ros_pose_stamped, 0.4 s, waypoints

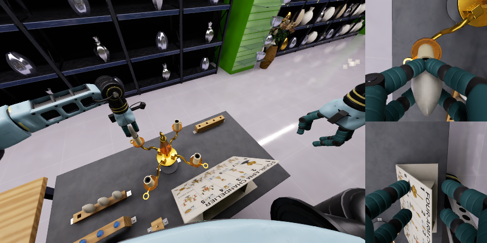R 275 -470 400, 0 0 -100, -96 -27 0, 33, tips 18 -25 131, 19 24 131, -19 24 131, -19 -24 131. L 487 152 282, -1 -1 -100, -93 -37 2, 0, tips 19 6 129, 19 -8 130, -19 -14 131, -19 15 130. Base. Head -10 50. Camera 129 -15 735, 63 -11 -77, -17 -98 0
right_pose: {position: {x: 0.2751, y: -0.4697, z: 0.3999}, orientation: {x: -0.798, y: 0.602, z: -0.001, w: 0.000}}
right_gripper: {position: 0.0326}
right_thumb: {thumb_x: 0.0184, thumb_y: -0.0246, thumb_z: 0.1309}
right_index: {index_x: 0.0186, index_y: 0.0242, index_z: 0.1309}
right_middle: {middle_x: -0.0186, middle_y: 0.0241, middle_z: 0.1310}
right_ring: {ring_x: -0.0186, ring_y: -0.0244, ring_z: 0.1313}
left_pose: {position: {x: 0.4874, y: 0.1522, z: 0.2822}, orientation: {x: 0.829, y: -0.560, z: -0.004, w: 0.007}}
left_gripper: {position: 0.0000}
left_thumb: {thumb_x: 0.0193, thumb_y: 0.0059, thumb_z: 0.1293}
left_index: {index_x: 0.0186, index_y: -0.0077, index_z: 0.1300}
left_middle: {middle_x: -0.0186, middle_y: -0.0139, middle_z: 0.1305}
left_ring: {ring_x: -0.0186, ring_y: 0.0151, ring_z: 0.1302}
base: {forward: 0.0000, left: 0.0000, turn_left: 0.000}
head: {pan: -0.174, tilt: 0.874}

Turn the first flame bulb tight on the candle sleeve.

right_pose: {position: {x: 0.2755, y: -0.4698, z: 0.3997}, orientation: {x: -0.798, y: 0.602, z: -0.001, w: -0.001}}
right_gripper: {position: 0.0332}
right_thumb: {thumb_x: 0.0181, thumb_y: -0.0247, thumb_z: 0.1311}
right_index: {index_x: 0.0186, index_y: 0.0252, index_z: 0.1307}
right_middle: {middle_x: -0.0186, middle_y: 0.0242, middle_z: 0.1311}
right_ring: {ring_x: -0.0186, ring_y: -0.0236, ring_z: 0.1316}
left_pose: {position: {x: 0.4859, y: 0.1522, z: 0.2825}, orientation: {x: 0.474, y: -0.880, z: 0.004, w: 0.008}}
left_thumb: {thumb_x: 0.0183, thumb_y: -0.0032, thumb_z: 0.1251}
left_index: {index_x: 0.0186, index_y: 0.0084, index_z: 0.1218}
left_middle: {middle_x: -0.0186, middle_y: 0.0032, middle_z: 0.1231}
left_ring: {ring_x: -0.0186, ring_y: -0.0027, ring_z: 0.1224}
